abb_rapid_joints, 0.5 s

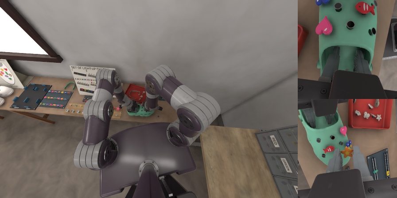R joints -26 8 72 100 17 -29 -63, 364 -77 147, 47 7 -88, 85 -32 43, 24. L joints -15 71 3 104 -96 -25 3, 376 7 51, -13 -40 -91, -95 30 0, 30. Torso joints 822. Base. Head -13 61. Camera 6 -15 900, 47 -11 -87, -23 -97 0
T_ROB_R: MoveAbsJ [-25.8,8.1,72.4,99.5,17.0,-28.6,-63.5], vmax, fine, tool0;
T_ROB_R: g_MoveTo 23.7;
T_ROB_L: MoveAbsJ [-15.0,71.5,3.4,103.6,-95.6,-25.1,3.2], vmax, fine, tool0;
T_ROB_L: g_MoveTo 30.2;
Set_torso [822.0];
Set_base [0.0,0.0,0.0];
Set_head [-13.0,60.9];

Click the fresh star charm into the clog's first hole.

T_ROB_R: MoveAbsJ [-41.4,14.1,73.8,97.1,28.6,-35.0,-65.9], vmax, fine, tool0;
T_ROB_R: g_MoveTo 0.1;
T_ROB_L: MoveAbsJ [-15.1,71.5,3.4,103.5,-95.6,-25.1,3.2], vmax, fine, tool0;
T_ROB_L: g_MoveTo 30.3;
Set_base [0.0,-0.1,0.0];
